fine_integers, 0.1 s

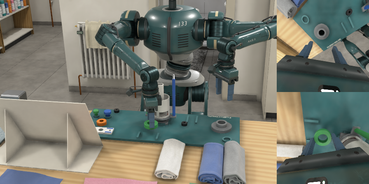R 529 -20 63, 1 0 -100, -95 -31 0, 56. L 440 274 165, 0 0 -100, -78 -63 0, 66. Base. Camera 2061 303 886, -89 -22 -40, -22 98 -4
52945,-1983,6330,-25384,18468,-70,5639,44047,27354,16535,28326,-13576,7,6553,0,0,0

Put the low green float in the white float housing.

52921,-1985,8328,-25409,18447,-58,4665,44030,27360,16541,28331,-13571,9,6553,-16,10,0
